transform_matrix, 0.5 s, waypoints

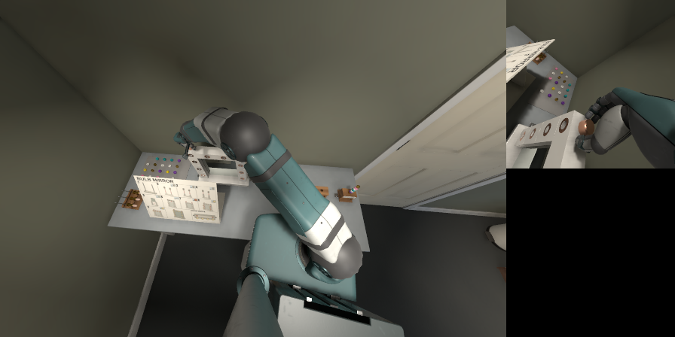R 409 597 343, 21 -6 -98, 25 97 0, 35, tips 15 22 124, 21 72 125, 4 72 125. Base. Head 12 62. Camera 3 187 1028, 46 10 -88, 22 -98 0
matrix: -0.945 0.251 0.209 0.409 0.245 0.968 -0.055 0.597 -0.216 -0.001 -0.976 0.343; gripper: 0.035; thumb: 0.015 0.022 0.124; index: 0.021 0.072 0.125; middle: 0.004 0.072 0.125
base: 0.000 0.000 0.000
head: 0.218 1.082

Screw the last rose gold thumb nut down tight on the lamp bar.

matrix: -0.945 0.251 0.207 0.409 0.245 0.968 -0.055 0.598 -0.214 -0.001 -0.977 0.344; gripper: 0.022; thumb: 0.015 0.031 0.124; index: 0.021 0.071 0.125; middle: 0.004 0.063 0.125
